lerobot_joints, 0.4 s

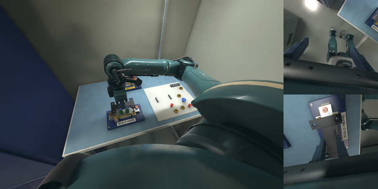R joints 73 39 -72 116 -99 102 1, 395 -134 107, 0 0 -100, -96 29 0, 27. L joints 148 55 -109 121 -48 100 -116, 301 217 336, 0 0 -100, 0 -100 0, 110. Torso joints 451. Base. Head -34 46. Camera 96 -45 477, 58 -40 -71, -57 -82 0
{"right_j1.pos": 73.3, "right_j2.pos": 39.2, "right_j3.pos": -72.1, "right_j4.pos": 115.8, "right_j5.pos": -98.6, "right_j6.pos": 102.0, "right_j7.pos": 0.5, "right_grip.pos": 25, "left_j1.pos": 148.0, "left_j2.pos": 55.4, "left_j3.pos": -109.2, "left_j4.pos": 121.1, "left_j5.pos": -47.8, "left_j6.pos": 99.6, "left_j7.pos": -116.2, "left_grip.pos": 100, "t1.pos": 451.4, "forward.pos": 0.0, "left.pos": 0.0, "turn_left.pos": 0.0, "pan.pos": -34.4, "tilt.pos": 45.5}

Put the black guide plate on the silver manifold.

{"right_j1.pos": 72.9, "right_j2.pos": 39.3, "right_j3.pos": -72.3, "right_j4.pos": 116.0, "right_j5.pos": -99.1, "right_j6.pos": 101.5, "right_j7.pos": 0.2, "right_grip.pos": 0, "left_j1.pos": 148.0, "left_j2.pos": 55.4, "left_j3.pos": -109.2, "left_j4.pos": 121.1, "left_j5.pos": -47.8, "left_j6.pos": 99.5, "left_j7.pos": -116.2, "left_grip.pos": 100, "t1.pos": 451.4, "forward.pos": 0.0, "left.pos": 0.0, "turn_left.pos": 0.0, "pan.pos": -34.3, "tilt.pos": 45.5}
